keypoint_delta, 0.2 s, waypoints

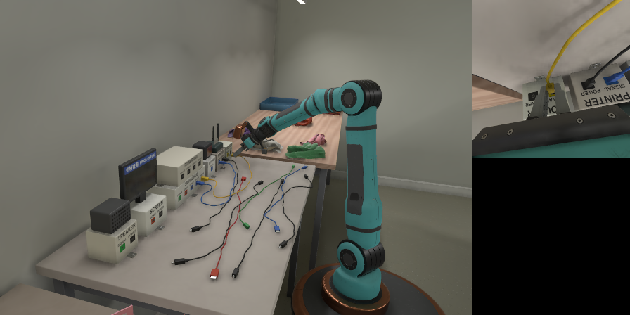R 20 552 1749, -68 70 21, -30 0 -96, 14. Camera 602, 1 31 95, 100 -4 0

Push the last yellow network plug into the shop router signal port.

R486500503497500489505500515
